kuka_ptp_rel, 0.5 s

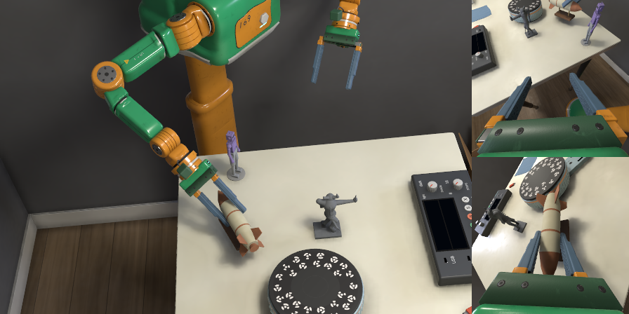R joints 106 106 -131 106 -100 14 37, 399 -391 76, 80 7 -60, -32 -79 -52, 37. L joints 57 67 -63 132 -94 46 -10, 343 44 145, 27 -71 -65, -93 -36 0, 80. Torso joints 887. Camera 1197 -1054 1353, -52 45 -72, 73 68 -10

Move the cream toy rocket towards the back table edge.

R: PTP_REL {A1 -6.24, A2 -5.90, A3 -3.60, A4 -4.46, A5 1.46, A6 -10.66, A7 1.08}
R: GRIP(31.1)
L: PTP_REL {A1 0.08, A2 -0.18, A3 -0.02, A4 -0.03, A5 -0.14, A6 0.12, A7 0.19}
